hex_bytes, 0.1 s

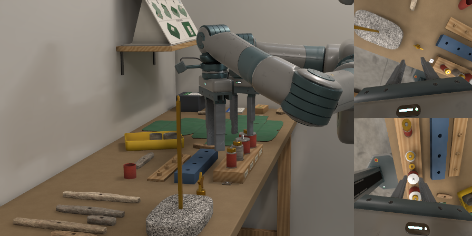R 191 386 1760, 0 100 0, -85 0 53, 41. L 89 347 1440, 0 100 0, -24 0 97, 55. Base. Camera 1290, 0 19 98, 100 2 0

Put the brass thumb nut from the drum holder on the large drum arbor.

8777D980B7F77EB7FFB6A8037FA802800800800929800800800
